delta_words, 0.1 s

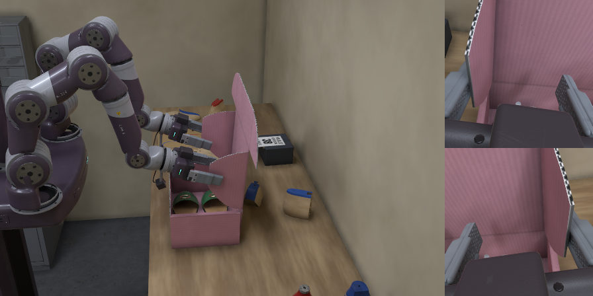R -21 715 1197, 92 34 18, 19 0 -98, 94. L -45 714 1403, 94 34 1, 2 0 -100, 94. Base. Camera 949, 0 47 88, 100 0 0

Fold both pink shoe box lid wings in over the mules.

R up 11 near 2 ccw 3 L up 11 away 3 cw 3 B500500500
